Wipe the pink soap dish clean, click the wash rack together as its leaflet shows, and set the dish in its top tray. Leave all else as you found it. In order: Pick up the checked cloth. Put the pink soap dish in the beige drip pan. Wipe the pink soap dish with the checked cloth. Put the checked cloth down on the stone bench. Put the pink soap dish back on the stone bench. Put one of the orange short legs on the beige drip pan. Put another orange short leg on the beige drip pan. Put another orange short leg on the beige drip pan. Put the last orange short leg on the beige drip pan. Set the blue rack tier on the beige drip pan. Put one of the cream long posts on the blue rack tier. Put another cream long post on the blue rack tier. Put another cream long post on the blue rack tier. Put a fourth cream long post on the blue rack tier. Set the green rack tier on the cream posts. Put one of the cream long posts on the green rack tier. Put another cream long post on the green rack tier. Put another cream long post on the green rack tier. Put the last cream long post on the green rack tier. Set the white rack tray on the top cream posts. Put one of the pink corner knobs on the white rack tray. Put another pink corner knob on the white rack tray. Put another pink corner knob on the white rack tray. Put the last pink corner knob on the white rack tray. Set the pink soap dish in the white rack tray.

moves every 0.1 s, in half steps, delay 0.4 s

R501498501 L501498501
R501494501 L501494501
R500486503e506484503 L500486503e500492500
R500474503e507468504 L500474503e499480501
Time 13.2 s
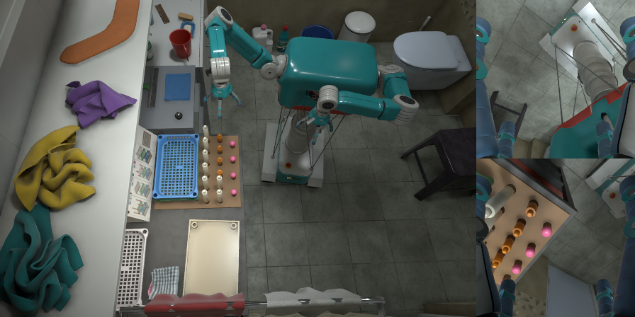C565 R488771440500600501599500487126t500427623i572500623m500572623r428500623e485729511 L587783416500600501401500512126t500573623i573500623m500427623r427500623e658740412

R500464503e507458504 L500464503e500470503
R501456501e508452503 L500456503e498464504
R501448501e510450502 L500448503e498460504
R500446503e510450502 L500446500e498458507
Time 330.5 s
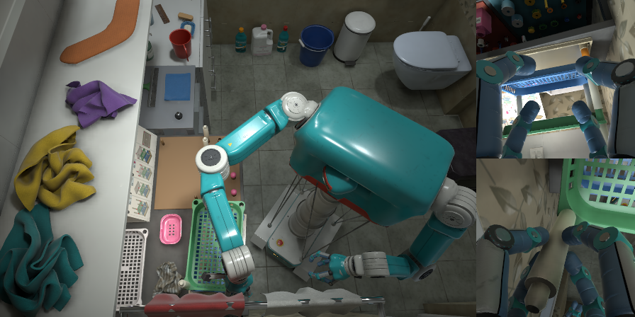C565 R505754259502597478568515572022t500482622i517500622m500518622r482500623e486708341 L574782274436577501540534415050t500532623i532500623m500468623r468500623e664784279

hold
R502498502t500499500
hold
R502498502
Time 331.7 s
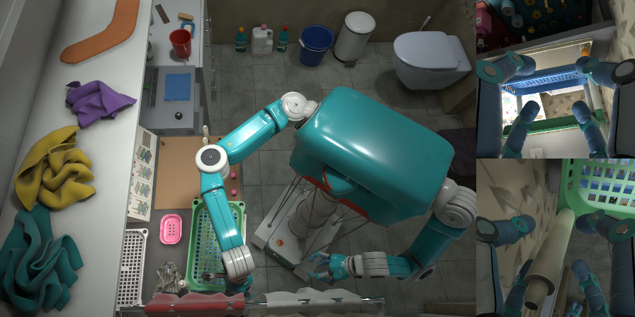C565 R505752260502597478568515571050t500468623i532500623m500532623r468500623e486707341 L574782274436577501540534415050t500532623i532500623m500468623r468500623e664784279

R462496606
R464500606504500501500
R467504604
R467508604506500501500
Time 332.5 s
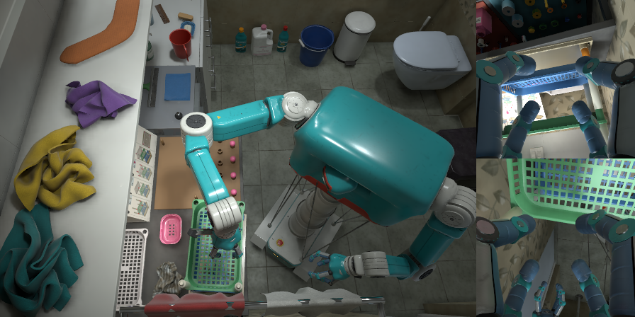C565 R495735289502598480569513572050t500468623i532500623m500532623r468500623e473699366 L574782274436577501540534415050t500532623i532500623m500468623r468500623e664784279

R467526600508500501500
R469526601506500501500
R471530601506500501500
R473534601506500501500
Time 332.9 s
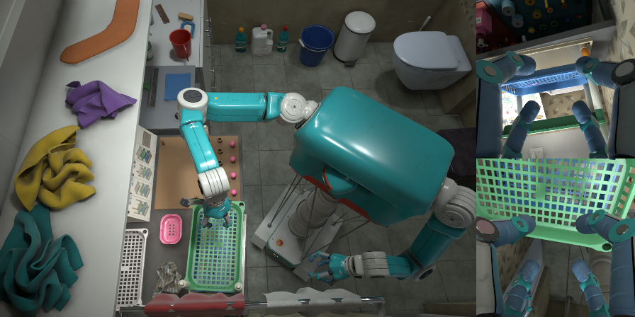C565 R488739312502599484568511572050t500468623i532500623m500532623r468500623e469700388 L574782274436577501540534415050t500532623i532500623m500468623r468500623e664784279

R475536600506500501500
R477540600506500499500
R482544598506500499500
R486548597506500501500
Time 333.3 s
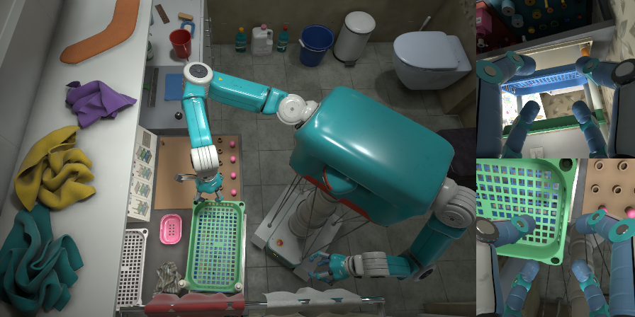C565 R481746334501599489568508573050t500468623i532500623m500532623r468500623e473696411 L574782274436577501540534415050t500532623i532500623m500468623r468500623e664784279

R486550595506498501500
R486548595
R486550597504500501500e546466531
R486550597506500501500
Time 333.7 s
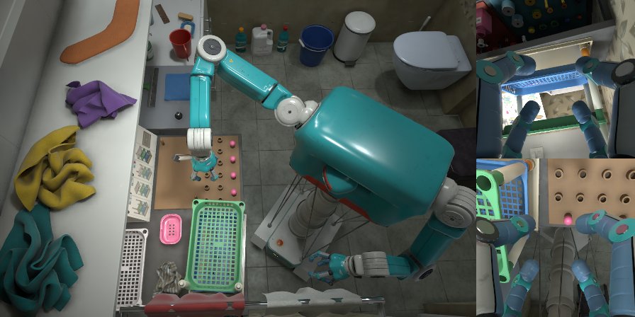C565 R476755356501600493568504573050t500468623i532500623m500532623r468500623e483687430 L574782274436577501540534415050t500532623i532500623m500468623r468500623e664784279

R489548593
R488552595504500501500
R489556589504500501500
R490560583
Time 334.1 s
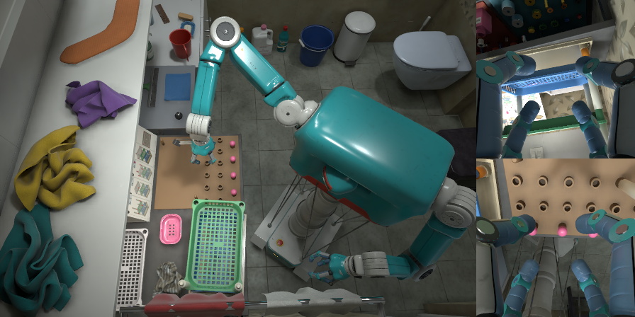C565 R474765375501600496568503574050t500468623i532500623m500532623r468500623e495678439 L574782274436577501540534415050t500532623i532500623m500468623r468500623e664784279

R492554570
R497542550
R498522526
hold
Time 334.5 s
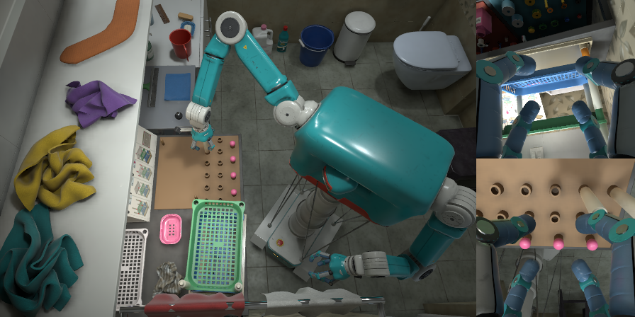C565 R471778398500600499567500574050t500468623i532500623m500532623r468500623e500674441 L574782274436577501540534415050t500532623i532500623m500468623r468500623e664785279

hold
hold
hold
hold
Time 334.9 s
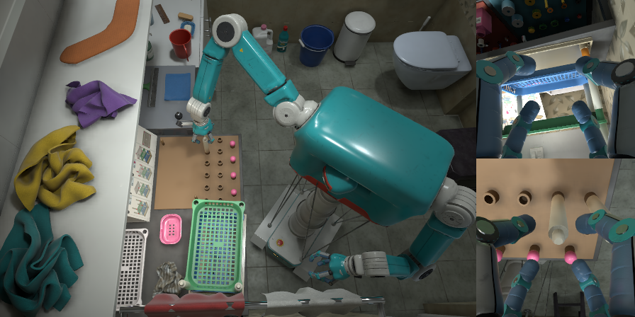C565 R470787409500600500567500574050t500468623i532500623m500532623r468500623e498675440 L574782275436577501540534415050t500532623i532500623m500468623r468500623e664785279

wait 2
R506518501t500508500i492500500m500492500r509500500
R510540501t500511500i488500500m500488500r512500500
R508560501t500511500i488500500m500488500r512500500
R502570500t500511500i488500500m500488500r513500500
R500560500500502500500t500502500i497500499m500497499r503500499
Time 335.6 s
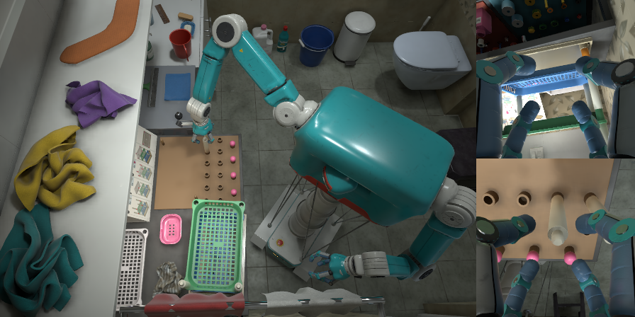C565 R470787409500600500567500574050t500468623i532500623m500532623r468500623e498675440 L574782274436577501540534415050t500532623i532500623m500468623r468500623e664785279

R500538500t500505498i491500496m500491496r509500496
R500518500t500505500i495500500m500495500r505500500
Rt500504498i494500498m500495498r506500498
Rt500507497i489500495m500490496r511500495
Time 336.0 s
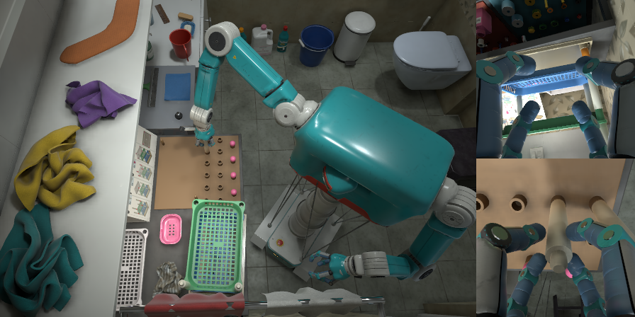C565 R471800409500600500567500574026t500480623i520500623m500520623r480500624e491683438 L574782274436577501540534415050t500532623i532500623m500468623r468500623e664785279

Rt500510494i483500491m500484491r516500491
Rt500510495m500485492
Ri485500492
hold
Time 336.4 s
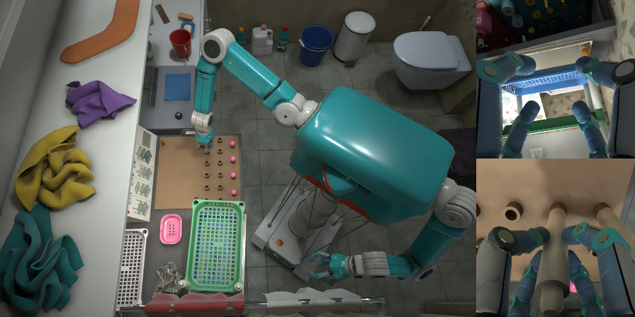C565 R471805409500600500568500573018t500484623i516500623m500516623r484500623e488687437 L574782274436577501540534415050t500532623i532500623m500468623r468500623e664785279

hold
R500470500
R501442494
R500426470
R496424443
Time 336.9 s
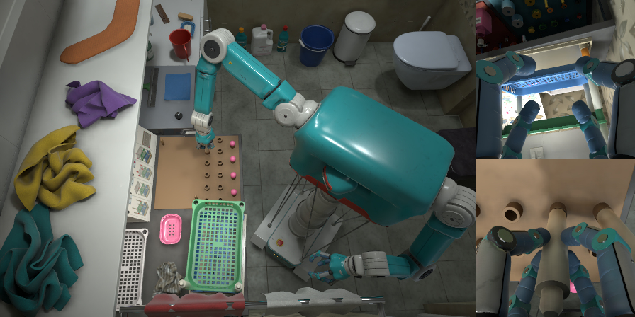C565 R471805409500600500568500573017t500484622i515500622m500514622r485500622e488687437 L574782274436577501540534415050t500532623i532500623m500468623r468500623e664785279

R494426426
R495428421
R499426423
R501424425
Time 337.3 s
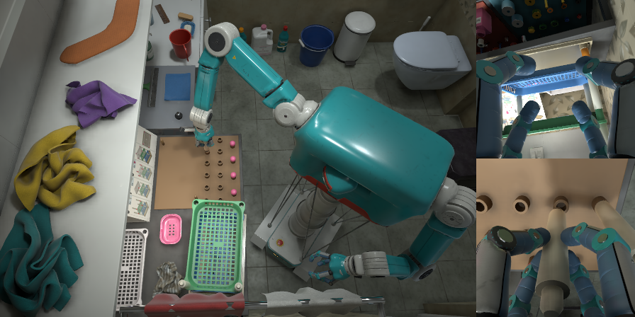C565 R471796406500600500568500573017t500484622i515500622m500514622r485500622e492681438 L574782275436577501540534415050t500532623i532500623m500468623r468500623e664785279

R503422426500500500500
R505422426
R504422428
R504420428
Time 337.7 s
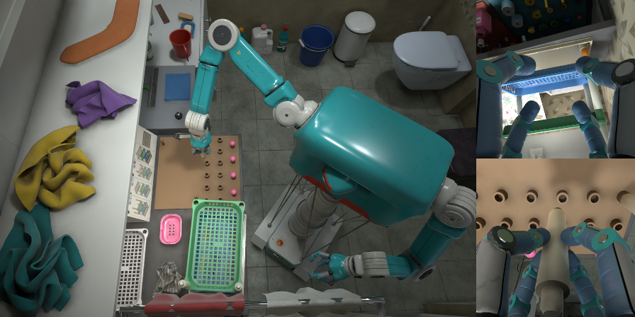C565 R470780390500600500568500573017t500484622i515500622m500514622r485500622e494679438 L574782274436577501540534415050t500532623i532500623m500468623r468500623e664785279

R504422428
R503426424
R502440415e448538440
R501454407
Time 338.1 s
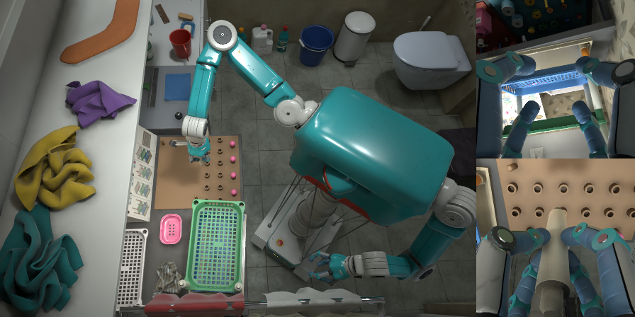C565 R470763373500600500568500573017t500484622i515500622m500514622r485500622e490681436 L574782274436577501540534415050t500532623i532500623m500468623r468500623e664785279

R498476401
R496494400
R496502415500500502500
R499504439t500508496i484500492
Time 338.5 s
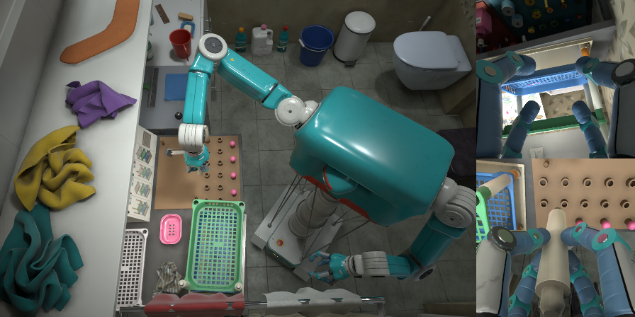C565 R471748356501600500568500573017t500484622i515500622m500514622r485500622e481689427 L574781275436577501540534415050t500532623i532500623m500468623r468500623e664784279

R500500470
hold
R502498502
hold
